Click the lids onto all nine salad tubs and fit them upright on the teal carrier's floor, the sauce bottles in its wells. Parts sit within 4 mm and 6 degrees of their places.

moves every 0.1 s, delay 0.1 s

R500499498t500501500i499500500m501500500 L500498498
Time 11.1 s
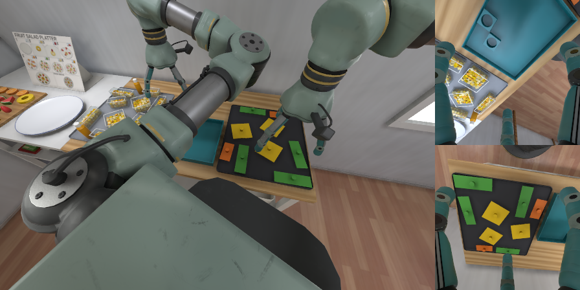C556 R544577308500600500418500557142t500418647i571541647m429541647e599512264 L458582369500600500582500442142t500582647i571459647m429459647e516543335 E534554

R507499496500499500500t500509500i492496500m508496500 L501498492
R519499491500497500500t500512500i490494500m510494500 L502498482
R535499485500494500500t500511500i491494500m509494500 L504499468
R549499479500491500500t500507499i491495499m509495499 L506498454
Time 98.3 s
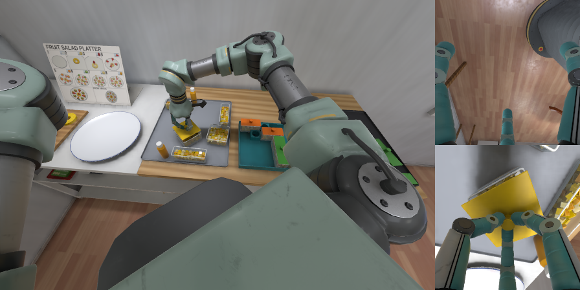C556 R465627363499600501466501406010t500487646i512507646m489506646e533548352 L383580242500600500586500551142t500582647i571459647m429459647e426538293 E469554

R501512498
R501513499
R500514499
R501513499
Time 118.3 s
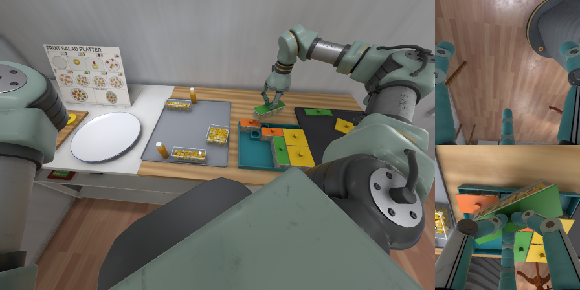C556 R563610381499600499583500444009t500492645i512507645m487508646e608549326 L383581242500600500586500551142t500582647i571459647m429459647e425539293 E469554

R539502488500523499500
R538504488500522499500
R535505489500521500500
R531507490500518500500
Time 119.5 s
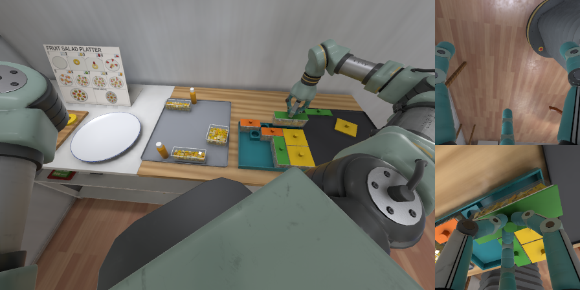C556 R586617374499600499548500412009t500492645i512507645m487508646e620555312 L383581242500600500586500551142t500582647i571459647m429459647e425539293 E469554

R499515498
R499517498
R499518498
R500518498
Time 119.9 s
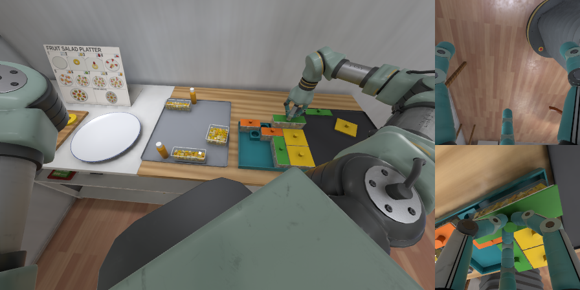C556 R586624374498600499548500412009t500492645i512507645m487508646e620555312 L383581242500600500586500551142t500582647i571459647m429459647e425539293 E469554

R500518498
R500517498
R500514498
R500510498
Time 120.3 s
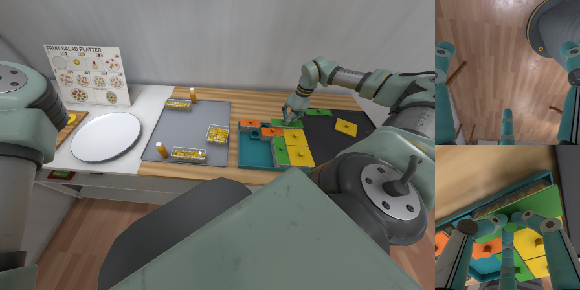C556 R586631374498600499548500412009t500492645i512507645m487508646e619555313 L383581242500600500586500551142t500582647i571459647m429459647e425539293 E469554

R500505498
Ri475489483
R499499499
hold
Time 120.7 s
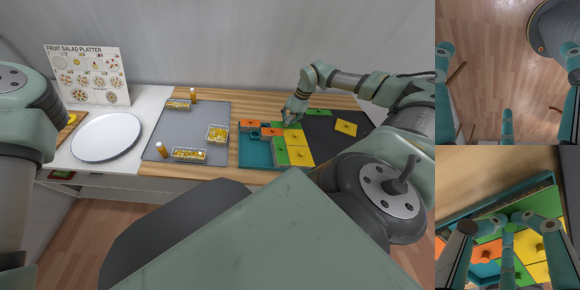C556 R586632374499600499548500412009t500492645i512507645m487508646e619556314 L383581242500600500586500551142t500582647i571459647m429459647e425539293 E469554

hold
R499498499t500510495i486494493m514492493
R499497499t500499500i499500500m501500500
R499496499t500498500i501501500m499501500
Rt500498500i502501500m498501500
Rt500497499i503501499m497501499
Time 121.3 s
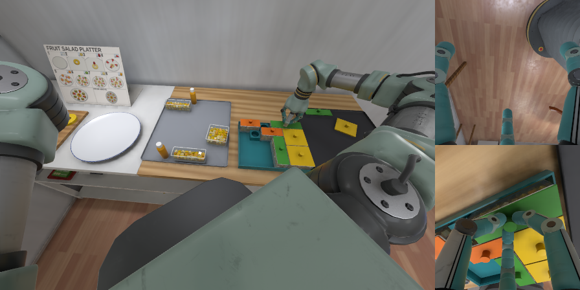C556 R586632374498600499548500412014t500489646i514508646m485509646e619555314 L383581242500600500586500551142t500582647i571459647m429459647e425539293 E469554

R500496498t500489500i507504500m493504500
R501487498t500485500i512507500m489506500
R503477498t500488501i508505501m492504501
R509473499i503501501m498501501
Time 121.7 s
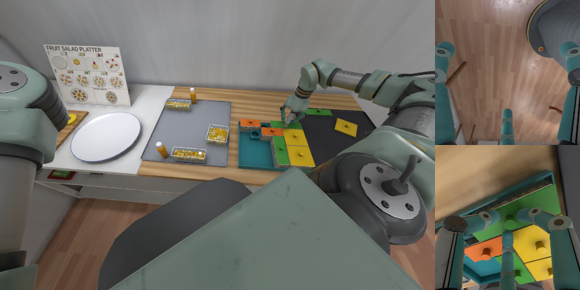C556 R586630374498600499548500412035t500476646i523513646m477514646e619555313 L383581242500600500586500551142t500582647i571459647m429459647e425539293 E469554

R518476500m501499500
R529484502500500499500i499499500
R536491502
R533497501
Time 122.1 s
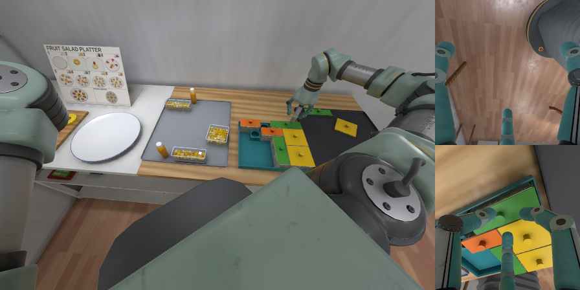C556 R595623375499600499548500412038t500473647i524513647m477514647e622555310 L383581242500600500586500551142t500582647i571459647m429459647e425539293 E469554

R525499500
R514499500
hold
hold
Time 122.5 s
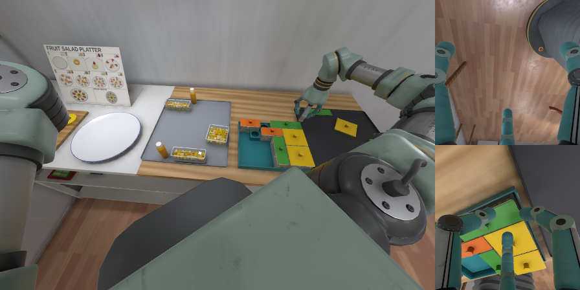C556 R602623375499600499548500412038t500473647i524513646m477513646e622555308 L382581242500600500586500551142t500582647i571459647m429459647e425539293 E469554

hold
R499499498501500500500
hold
R500498498
B500499500
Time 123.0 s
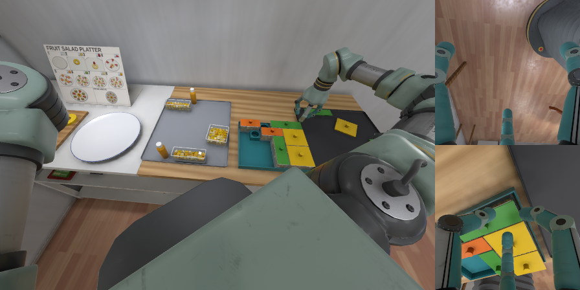C556 R602623375499600500548500412038t500473647i524513646m477513646e623556308 L383581242500600500586500551142t500582647i571459647m429459647e425539293 E469554

B497493500
B491483500
B484470500
B479459500
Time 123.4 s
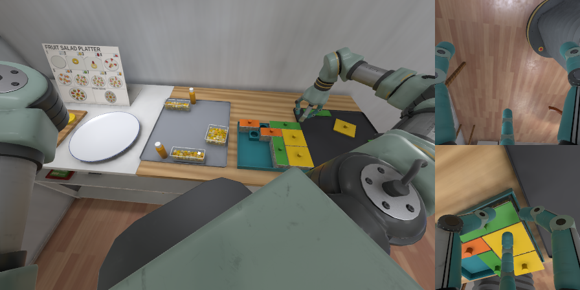C556 R603622375500600500548500412038t500473647i524513646m477513646e628556307 L384582242501600500586499551142t500582647i571459647m429459647e431538293 E469554

B475451500
B472447500
B471447500
B473449500
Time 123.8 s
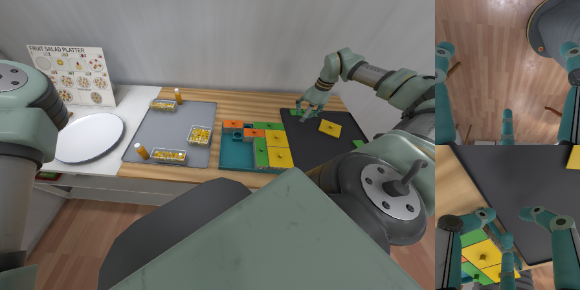C556 R602623375499600500548500412038t500473647i524513646m477513646e625556307 L383581242500600500586500551142t500582647i571459647m429459647e428539293 E469554

B477455500
B481463500
B487475500
B494487500
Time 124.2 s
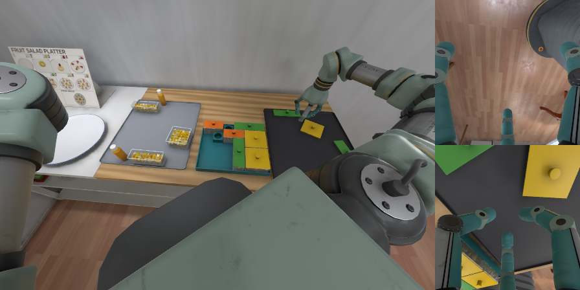C556 R601623375499600500548500412038t500473647i524513646m477513646e621555308 L382581242500600500586500551142t500582647i571459647m429459647e423539293 E469554

hold
hold
hold
hold
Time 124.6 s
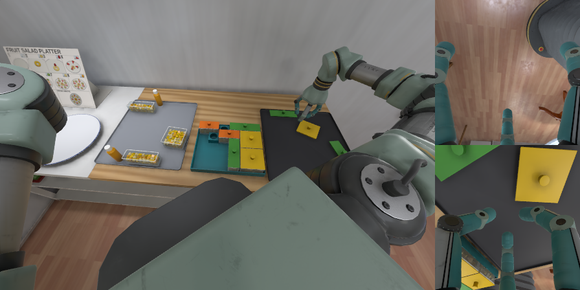C556 R601622375499600500548500412038t500473647i524513646m477513646e623555308 L382582242501600500586500551142t500582647i571459647m429459647e425539293 E469554

hold
R503500499500500500500
hold
hold
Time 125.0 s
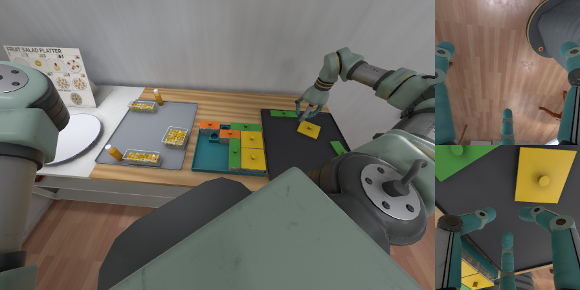C556 R602623375499600500548500412038t500473647i524513646m477513646e622556308 L383581242500600500586500551142t500582647i571459647m429459647e425539293 E469554

hold
R499498498
hold
hold
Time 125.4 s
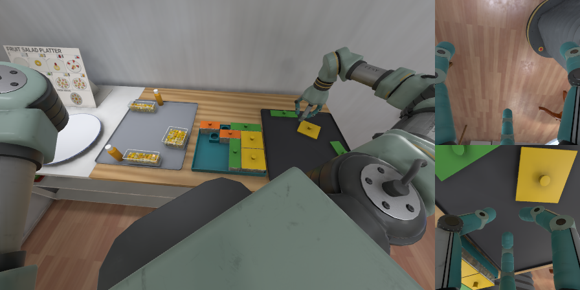C556 R602623375499600500548500412038t500473647i524513646m477513646e623556308 L383581242500600500586500551142t500582647i571459647m429459647e426539293 E469554

R510502499
R521506499
R534513499
R542519499
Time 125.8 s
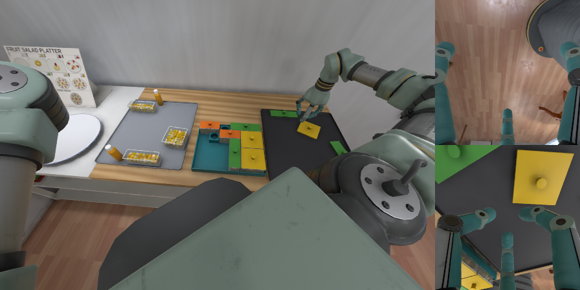C556 R606624375499600500548500412038t500473647i524513646m477513646e623556307 L383581242500600500586500551142t500582647i571459647m429459647e425539293 E469554

R542523498
R535524499501500499500
R523521499
R513516499
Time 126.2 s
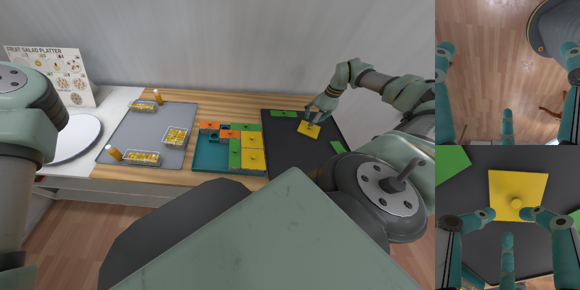C556 R619632375499600499548500412038t500473647i524513646m477513646e623556306 L382581242500600500586500551142t500582647i571459647m429459647e425539293 E469554

hold
R502502498
R500499498
hold
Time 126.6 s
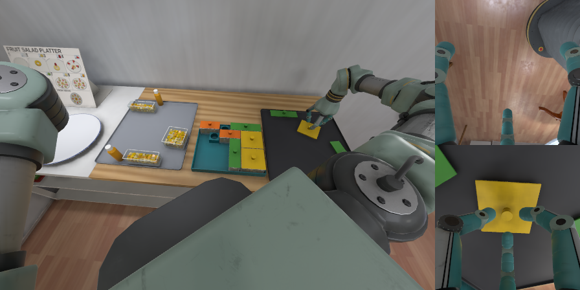C556 R622636375500600500548500412038t500473647i524513646m477513646e623556307 L382581242500600500586500551142t500582647i571459647m429459647e425539293 E469554

hold
R498505499t500504500i497498500m503498500
R498512499t500505500i496498500m504498500
R498516499t500505500i496498500m504498500
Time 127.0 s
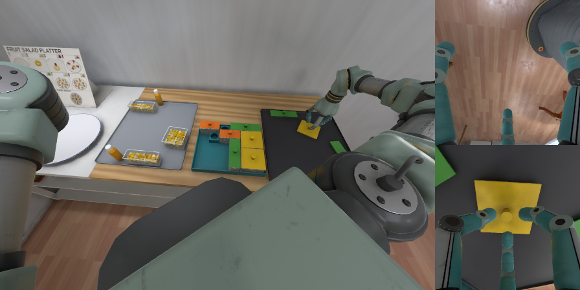C556 R622638375500600500548500412035t500475647i522513646m478513646e623556307 L382581242500600500586500551142t500582647i571459647m429459647e425539293 E469554

R499514499t500505500i496498500m504498500
Rt500505500i496498500m504498500
Rt500505500i496498500m504497500
R500499498t500505500i496498500m504497500
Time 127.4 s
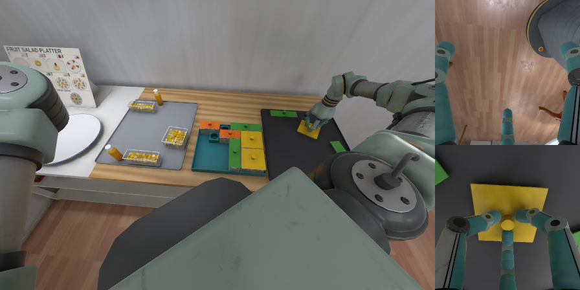C556 R622643375500600500548500412023t500482647i518510647m483510647e622557309 L382581242500600500586500551142t500582647i571459647m429459647e425539293 E469554

Rt500505500i496498500m504497500
Rt500505500i496497500m504498500
Rt500501500i496497500m505498500
Rt500502499i498499499m502499499
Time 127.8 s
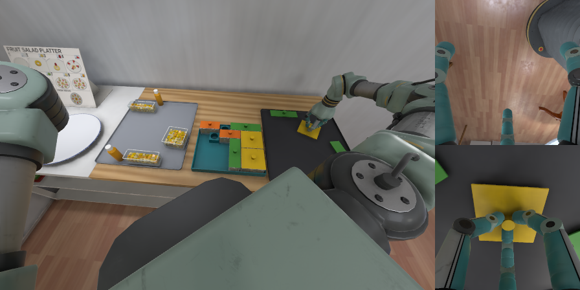C556 R622642375500600500548500412015t500486647i514508647m487508647e622557309 L382581242500600500586500551142t500582647i571459647m429459647e425539293 E469554

Rt500509495i489494493m511494493
Rt500518490i480489486m520488486
R499496499t500522487i475486481m525485481
R498486499t500520488i476486482m525486482
R494475498i476486483
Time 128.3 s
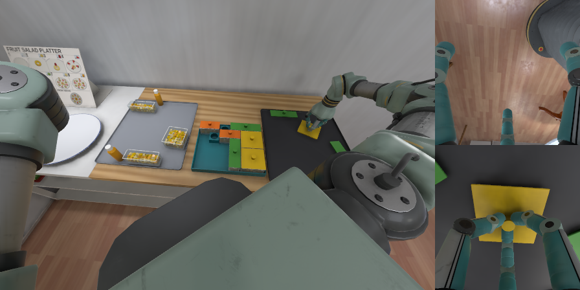C556 R622642375500600500548500412010t500489646i512507645m488507646e622557309 L382581242500600500586500551142t500582647i571459647m429459647e425539293 E469554

R483471497500499500500t500519489m524486483
R470473495500498500500
R454478494500497500500
R442482493500496500500
